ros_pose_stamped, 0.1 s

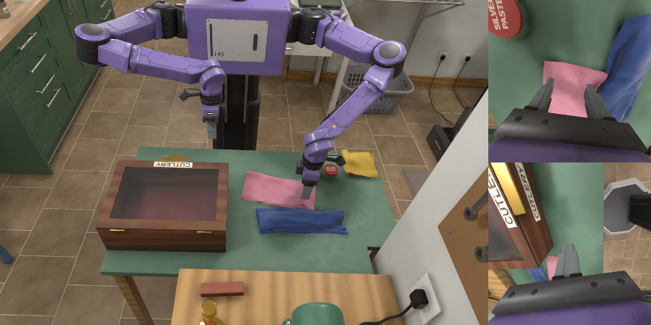R 357 -73 152, 17 0 -99, -99 0 -17, 0. L 480 245 37, 0 -1 -100, 99 -13 0, 59. Base. Camera 1200 9 931, -68 2 -73, -1 100 4
right_pose: {position: {x: 0.3572, y: -0.0733, z: 0.1518}, orientation: {x: -0.706, y: 0.703, z: -0.059, w: 0.061}}
right_gripper: {position: 0.0000}
left_pose: {position: {x: 0.4804, y: 0.2452, z: 0.0366}, orientation: {x: 0.753, y: 0.658, z: -0.003, w: 0.002}}
left_gripper: {position: 0.0589}
base: {forward: 0.0000, left: 0.0000, turn_left: 0.000}

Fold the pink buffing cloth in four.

left_pose: {position: {x: 0.4796, y: 0.2458, z: 0.0275}, orientation: {x: 0.753, y: 0.658, z: -0.002, w: 0.002}}
